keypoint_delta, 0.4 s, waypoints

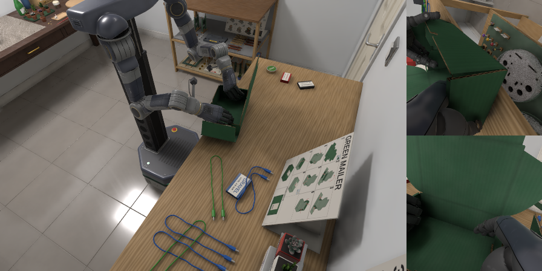R 33 789 759, 23 87 43, 94 -10 -31, 96, tips 7 -24 116, 21 103 125, 4 110 125, -12 115 118, -31 112 97. L 143 820 930, 68 72 -10, 32 -17 93, 9, tips 14 -44 124, 21 -69 125, 4 -66 125, -13 -64 121, -28 -65 109. Base. Camera 848, -4 77 63, 100 5 0

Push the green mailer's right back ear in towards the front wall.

R498510500504500501503496500t498501500i500500500m500501499r497499501l502498502 L500501500500501495503499503t500498499i500500500m500501499r500501500l500500500 B500500500
